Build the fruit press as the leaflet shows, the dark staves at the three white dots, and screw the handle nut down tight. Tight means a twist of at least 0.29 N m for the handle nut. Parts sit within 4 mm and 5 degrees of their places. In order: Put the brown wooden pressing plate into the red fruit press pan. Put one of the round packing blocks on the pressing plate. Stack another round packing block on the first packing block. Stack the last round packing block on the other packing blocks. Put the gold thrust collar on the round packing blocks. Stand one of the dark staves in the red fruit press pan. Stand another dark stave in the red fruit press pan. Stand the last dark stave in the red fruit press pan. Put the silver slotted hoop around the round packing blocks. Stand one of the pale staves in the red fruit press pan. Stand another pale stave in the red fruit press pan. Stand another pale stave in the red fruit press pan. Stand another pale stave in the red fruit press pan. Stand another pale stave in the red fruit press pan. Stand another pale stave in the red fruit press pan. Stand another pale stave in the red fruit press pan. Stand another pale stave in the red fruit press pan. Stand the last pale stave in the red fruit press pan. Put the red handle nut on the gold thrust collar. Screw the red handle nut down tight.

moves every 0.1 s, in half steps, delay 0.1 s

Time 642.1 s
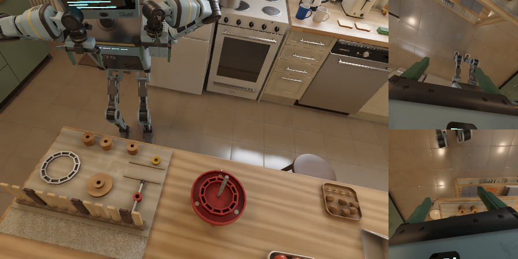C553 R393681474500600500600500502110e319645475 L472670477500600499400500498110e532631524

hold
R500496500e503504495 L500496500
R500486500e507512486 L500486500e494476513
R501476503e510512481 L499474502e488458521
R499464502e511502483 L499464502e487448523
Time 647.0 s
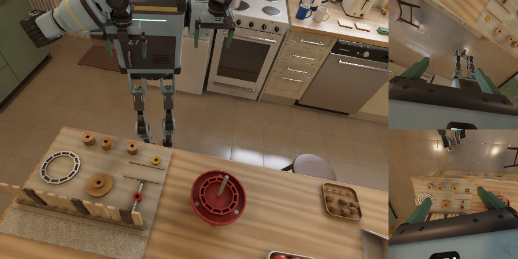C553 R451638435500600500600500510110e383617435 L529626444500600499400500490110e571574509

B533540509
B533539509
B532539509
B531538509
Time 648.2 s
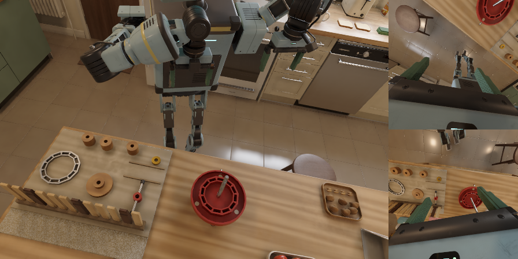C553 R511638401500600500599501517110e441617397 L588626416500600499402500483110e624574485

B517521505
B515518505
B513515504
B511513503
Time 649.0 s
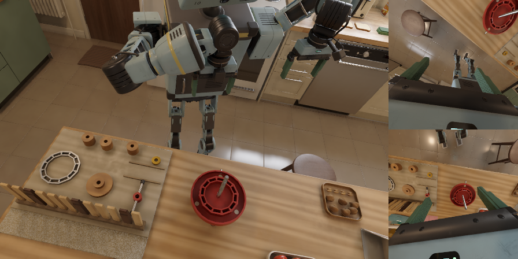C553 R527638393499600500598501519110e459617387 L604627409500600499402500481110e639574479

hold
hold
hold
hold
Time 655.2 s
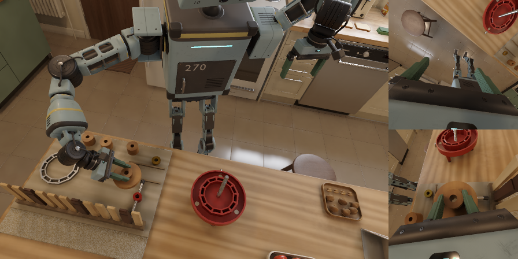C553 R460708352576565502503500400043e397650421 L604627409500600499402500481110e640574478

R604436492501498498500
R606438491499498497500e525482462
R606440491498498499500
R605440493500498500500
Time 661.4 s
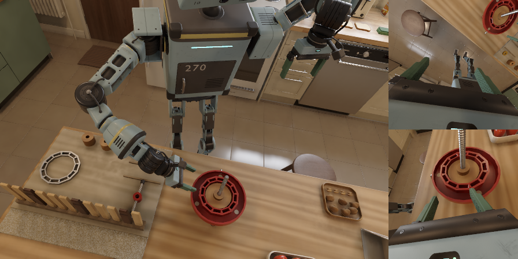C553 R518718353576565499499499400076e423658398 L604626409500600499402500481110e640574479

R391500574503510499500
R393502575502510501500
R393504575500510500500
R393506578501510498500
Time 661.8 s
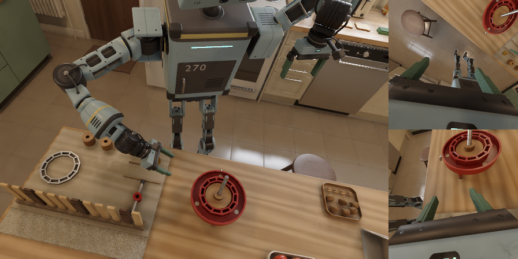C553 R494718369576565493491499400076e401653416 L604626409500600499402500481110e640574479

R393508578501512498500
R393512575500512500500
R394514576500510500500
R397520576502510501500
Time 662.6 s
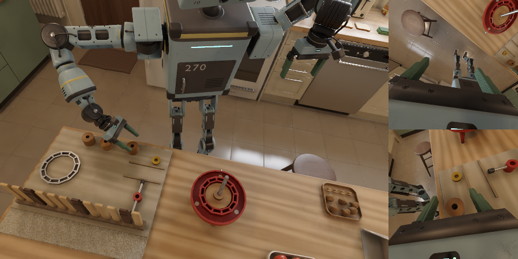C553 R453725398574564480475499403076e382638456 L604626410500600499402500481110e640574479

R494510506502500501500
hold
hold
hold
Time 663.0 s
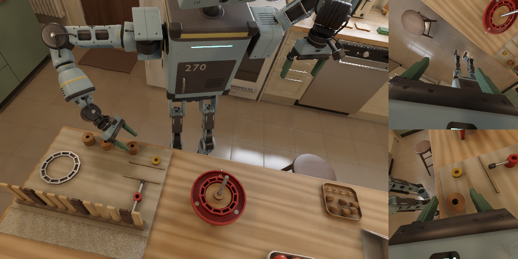C553 R452727399574564481475499403076e382638457 L604626409500600499402500481110e640573479

R500514500
R500528500
R502538501
R502542501
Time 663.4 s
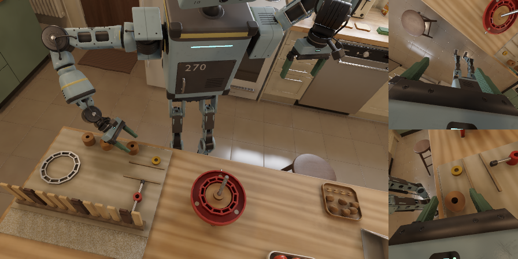C553 R452731399574564481475500403076e382640455 L604626409500600499402500481110e640573479

R502538501
R500532500
R500518500
R500506500
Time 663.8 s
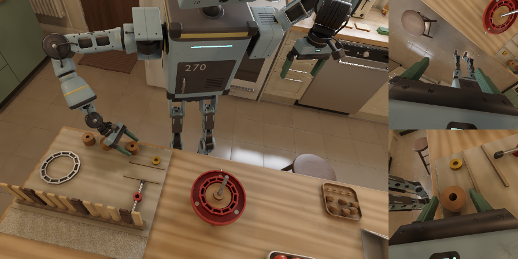C553 R452738399574564481475500403076e384643450 L604626409500600499402500481110e640573479

hold
hold
R499500502500500500460
R500500500500500500460
R500500500500500500460
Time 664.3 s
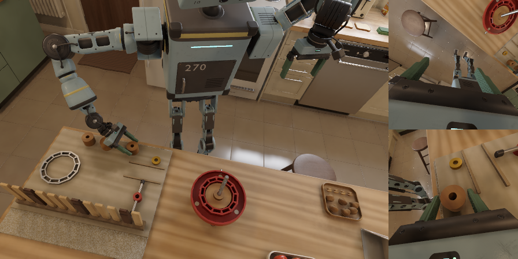C553 R452738399574564480475499403059e384644449 L604626409500600499402500481110e640573479

R500500500500500500460
R500500500500500500490
R500500500500500500490
R503490499500500500490
R504472498
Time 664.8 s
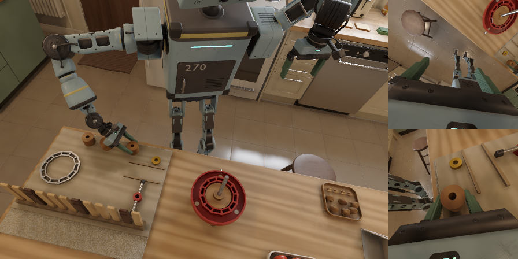C553 R452738399574564481475500403051e384643449 L604626409500600499402500481110e640573479

R518450488500502500500
R539432473
R561422459499504497500
R574420450499506497500
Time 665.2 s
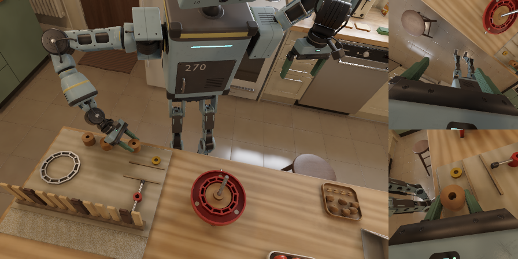C553 R456729396574564480475500403051e383641453 L604626410500600499402500481110e640573479

R583420444499506497500
R585422444501508498500
R587424445501508498500
R587424445501506498500
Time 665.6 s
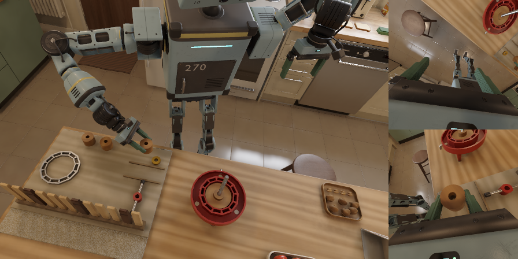C553 R473712386573564477471500404050e384642447 L604626409500600499402500481110e639573479

R585428444501506498500
R586430442501508498500
R586430442498508499500e543506413
R588432443498506499500e551498409
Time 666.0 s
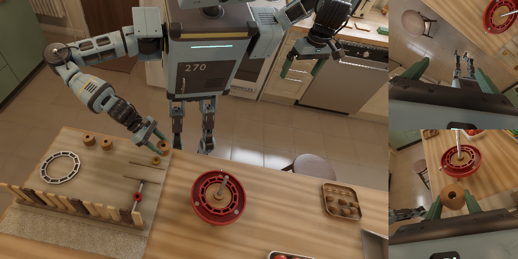C553 R492696374573564474466500406049e390646431 L604626409500600499402500481110e639573479

R589434442500506500500
R589436442501508498500
R589440442501508498500
R588448443500506500500
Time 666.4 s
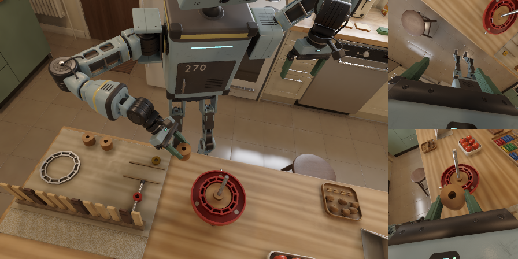C553 R511682361571564470462500408049e403646412 L604626409500600499402500481110e640574479

R573464452500506500500
R551486467
R527502482
R509504494
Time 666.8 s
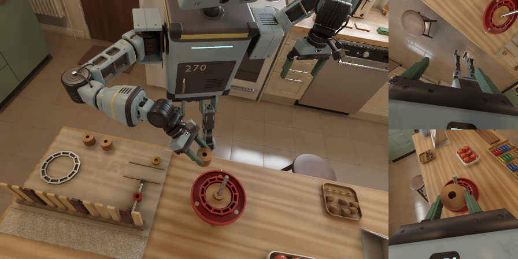C553 R527674351570564468458501409049e418644399 L604627409500600499402500481110e640574478

hold
hold
R500500500
hold
hold
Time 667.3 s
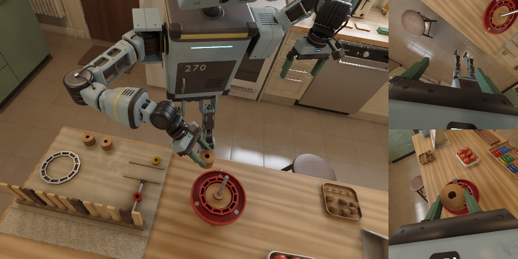C553 R528675351570563468458501409049e419645398 L604626409500600499402500481110e640574478

hold
R517500489
R536500478e536494478
R553500470499502502500
R558500467499502502500
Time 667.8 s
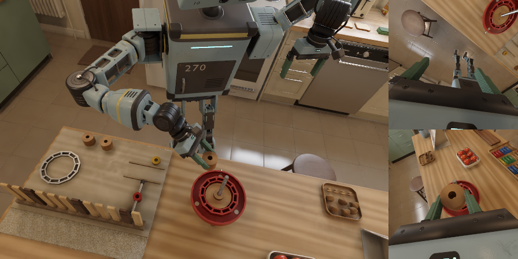C553 R531675349570563468458501409049e423644396 L604626410500600499402500481110e640574479

R561506466
R555508467
R539514478
R519520489
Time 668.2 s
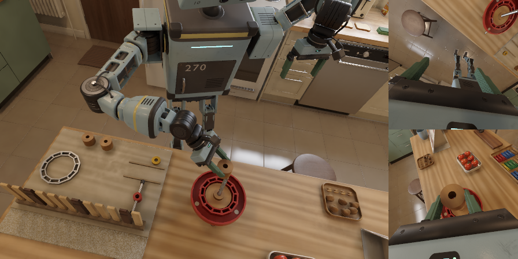C553 R545676341570564468457501410049e436645389 L604627409500600499402500481110e640574478

R505520496
R500520500
R500526500
R500532500
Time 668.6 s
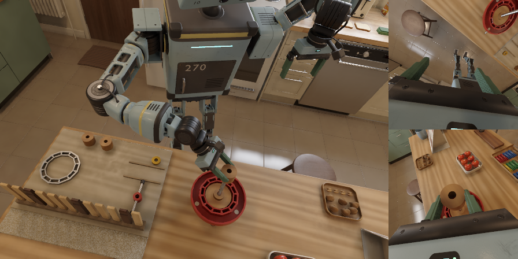C553 R547680340570564467457500410049e439647389 L604626409500600499402500481110e640574479

R500546500
R500560500e503522502
R500566500
R500566500
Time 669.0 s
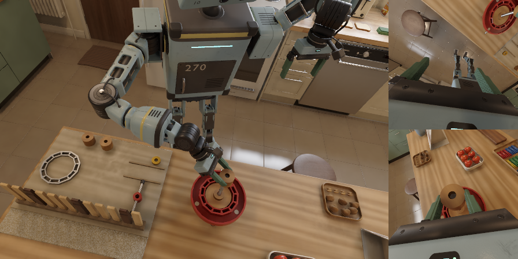C553 R547690340570564467457500410049e439652389 L604626409500600499402500481110e640574479

R500566500
R500568500
R499568502
R499566502
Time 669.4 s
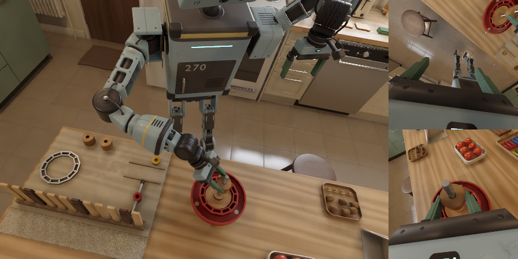C553 R547704339570564467457501410049e441659390 L604626409500600499402500481110e640574479

R500556500
R500546500
R500532500e507508500
R498522499e504502498
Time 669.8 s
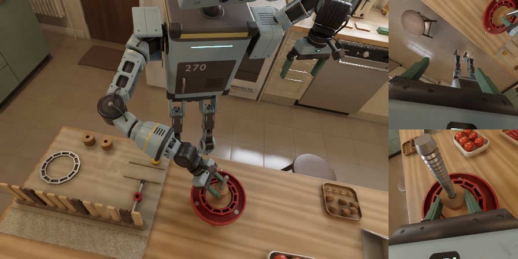C553 R547717339570564467457501410049e442665392 L604626409500600499402500481110e640574479

Re503502499
hold
hold
R499506502
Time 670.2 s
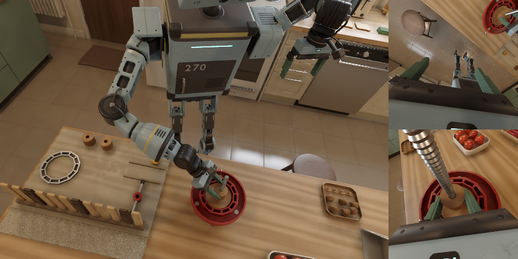C553 R547719339570563467457500410049e443666392 L604626410500600499402500481110e640574479

hold
hold
R499508502502500501527
hold
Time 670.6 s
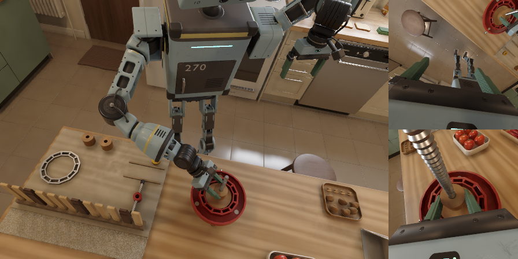C553 R547719339570563467457500410049e443666392 L604627410500600499402500481110e640574478

R500502500
hold
R497496501
R486486507
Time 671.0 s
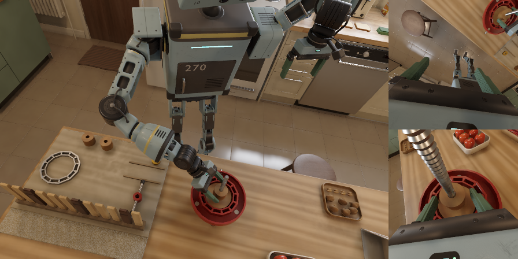C553 R547720339570564467457501410076e443666392 L604626409500600499402500481110e640574479

R468472515
R442456526
R420448538
R402456546
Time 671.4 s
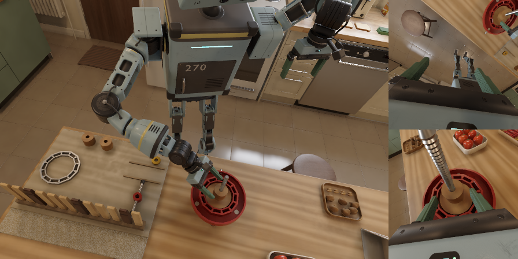C553 R540714343570564467457500410076e435663394 L604626409500600499402500481110e640574479

R394468552500502500500e397466554
R388480553
R388488553
R387496555502500501500
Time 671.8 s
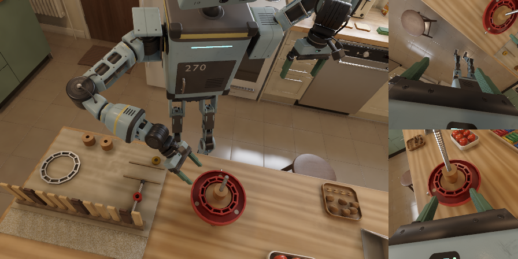C553 R518706353569564466456500410076e413656405 L604627409500600499402500481110e640574478

R386500556
R384504555500500500500
R387506555500502500500
R388510553
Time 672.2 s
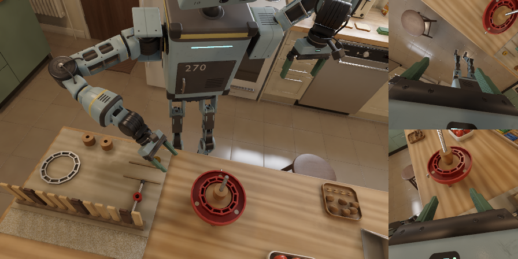C553 R493706364569564466456500410076e394650424 L604626409500600499402500481110e640574479

R388512553
R385514554500502500500
R385514554
R385516554e484470597
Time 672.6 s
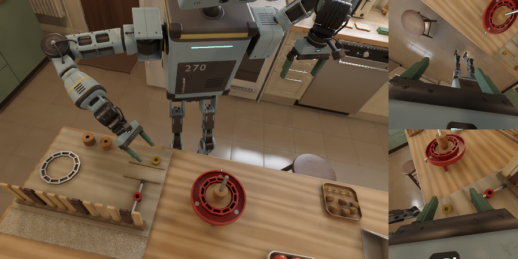C553 R469708376568564465454500411076e384642447 L604626409500600499402500481110e640574479

R388518550500500500500
R389518551
R387522555500502500500
R391522552
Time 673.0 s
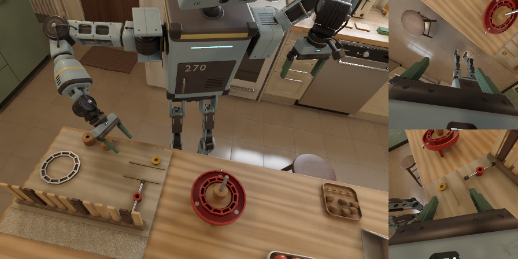C553 R444712387568564464453500412076e382636467 L604626409500600499402500481110e640574479

R390526554
R391528552501500503500e506512552
R391530552
R396534549500502500500
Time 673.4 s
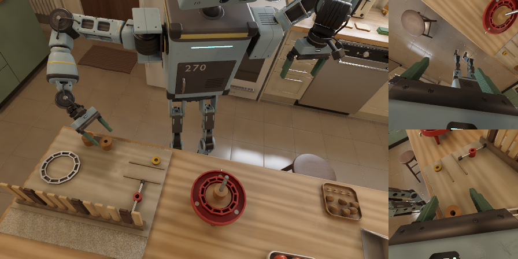C553 R423716396568563463452500412076e383637481 L604626410500600499402500481110e640574479

R405538545
R430536533
R459530518
R480518508
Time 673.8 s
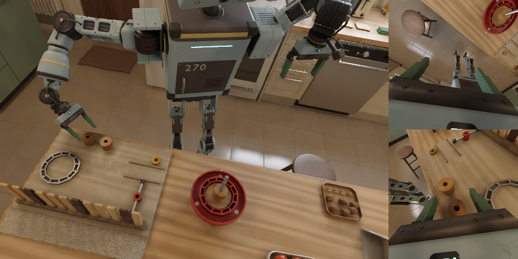C553 R401724407568563462451499413076e383641484 L604626409500600499402500481110e640574478

hold
R502502501
hold
hold
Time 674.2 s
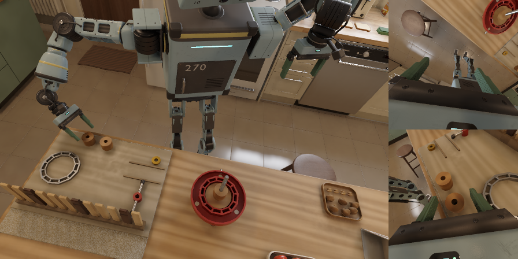C553 R398727408567563462451499413076e383642483 L604626409500600499402500481110e640574479

hold
R500514500
R502528501
R502538501
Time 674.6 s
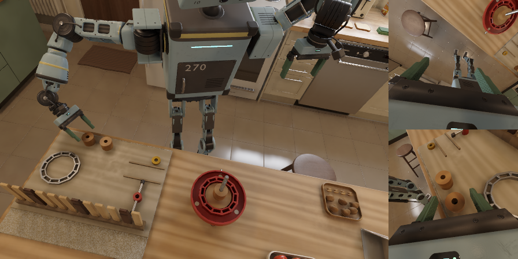C553 R398729408567563462451499413076e383642482 L604626410500600499402500481110e640573479

R500540500
R502538501
R502532501
R502518501501500503500
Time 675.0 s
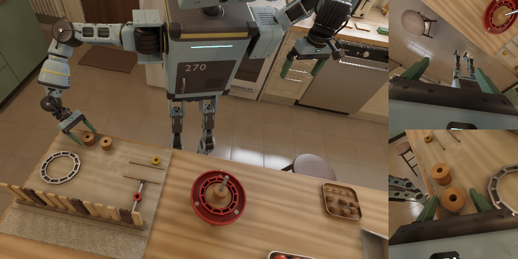C553 R399737408568563462451499413076e383646478 L604626409500600499402500481110e640574479

R500506500
hold
hold
R500500500500500500460
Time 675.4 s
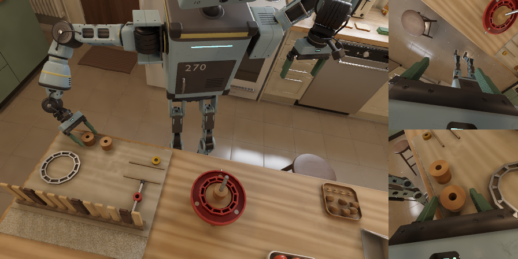C553 R399738408567564462451499413076e382647477 L604626409500600499402500481110e640574479

R500500500500500500460
R500500500500500500460
R500500500500500500460
R500500500500500500490
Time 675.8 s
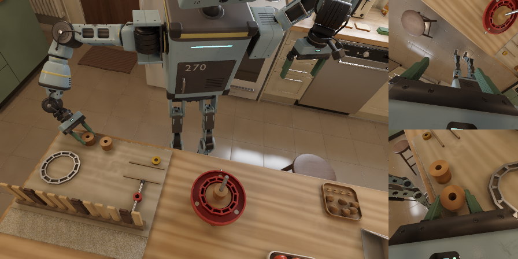C553 R399738408567564462451499413051e382647477 L604626409500600499402500481110e640574479

R500500500500500500490
R500496500500500500490
R502478501
R506456499
R517426492e505468539
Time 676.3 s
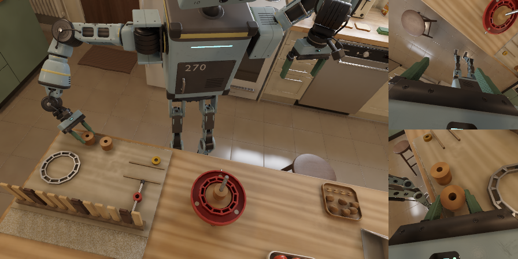C553 R399735408567564462451499413051e383646478 L604626409500600499402500481110e640574479

R533404486
R554398476499496497500
R573404469499494497500
R586414461499494497500
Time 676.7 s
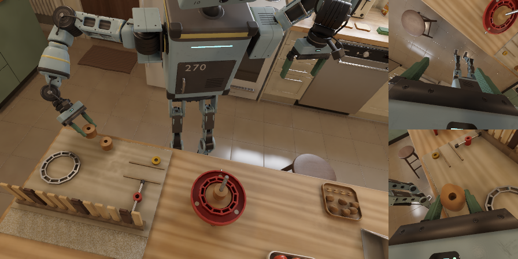C553 R408716405567564463453499412051e384637486 L604626410500600499402500481110e640574479

R593424458499494497500
R598432457499492497500
R603438458500492500500e495490468
R606444455500492500500
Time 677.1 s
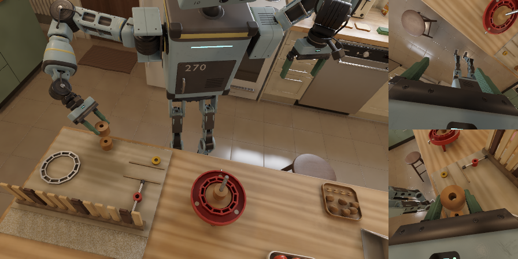C553 R428700396569564467458499409051e384631484 L604626409500600499402500481110e640574478

R608448454498492499500
R608452454499492497500
R610456453499492497500
R610460453500494500500
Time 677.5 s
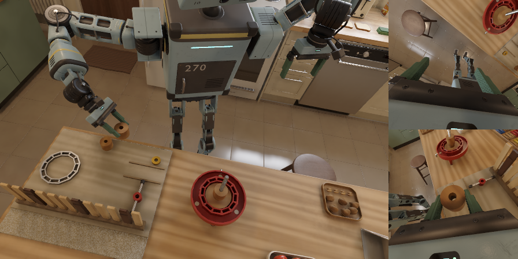C553 R451689387571564472463500407051e382630472 L604626410500600499402500481110e640574479

R610462453500494500500
R613464453498492499500
R613468453499492497500
R613470453501494498500
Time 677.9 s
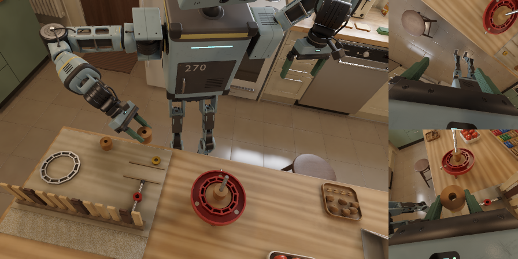C553 R476681377573564476469499405051e383637450 L604626410500600499402500481110e640574478

R613472453500494500500e549540379
R613474453500492500500e560528381
R614476451500492500500
R614484451500492500500
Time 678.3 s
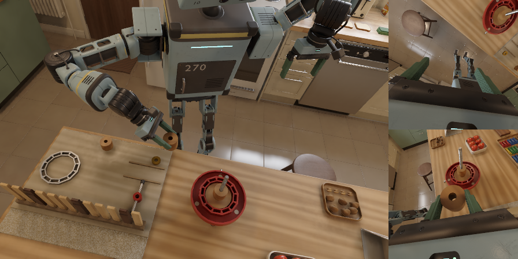C553 R500676367574564480474500403051e394646424 L604626409500600499402500481110e639574479

R613484453498492499500
R609492455498492499500
R603498458500494500500
R577508467500496500500
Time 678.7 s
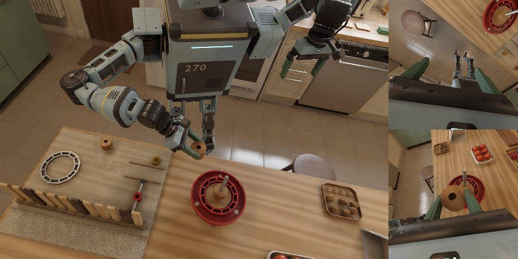C553 R524673357575564485480500402051e413650403 L604626409500600499402500481110e640574479

R548514479
R518512491
R504504498
hold
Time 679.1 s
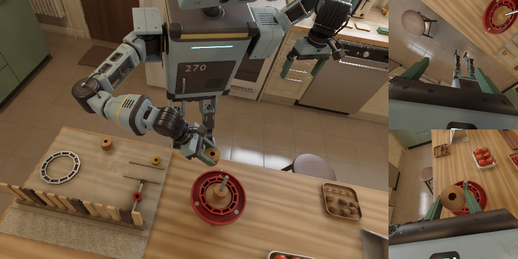C553 R534675353575564486482500402051e425652395 L604626409500600499402500481110e640574478

hold
hold
R514500486
R530500469
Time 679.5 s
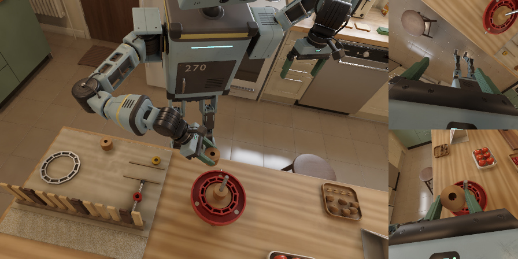C553 R534675353575564485482500402051e425652395 L604626409500600499402500481110e640574479

R542500458499498502500e551492474
R548500453
R548504453
R541516460
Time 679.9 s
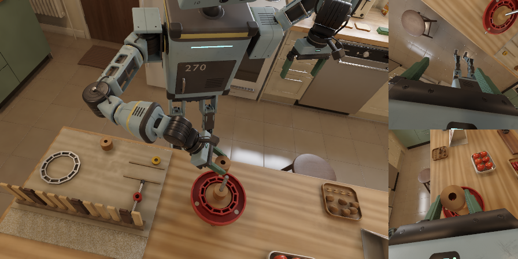C553 R543675344575565487483499401051e435651391 L604626409500600499402500481110e639574479

R524520475500502500500
R507520493
R498520499
R497522501
